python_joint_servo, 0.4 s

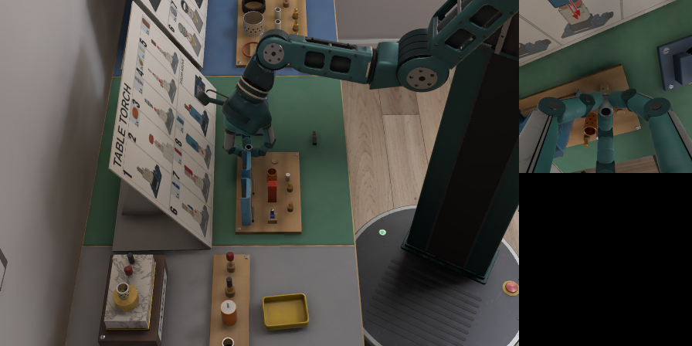R joints 70 21 75 31 -70 127, 289 -417 61, 0 0 -100, -93 36 0, 9, tips 0 -12 151, 11 6 151, -12 7 151. Torso joints 822. Base. Camera 1082 65 1209, -52 -30 -80, -48 88 -1
arm.servo_j([1.220, 0.358, 1.316, 0.541, -1.220, 2.222])
arm.gripper.move(0.009)
arm.move_thumb(0.000, -0.012, 0.151)
arm.move_index(0.011, 0.006, 0.151)
arm.move_middle(-0.012, 0.007, 0.151)
torso.move(0.822)
base.move(0.000, 0.000, 0.000)

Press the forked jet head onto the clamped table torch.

arm.servo_j([1.221, 0.359, 1.391, 0.528, -1.285, 2.262])
arm.gripper.move(0.019)
arm.move_thumb(0.000, 0.012, 0.137)
arm.move_index(-0.018, -0.011, 0.128)
arm.move_middle(0.017, -0.010, 0.128)
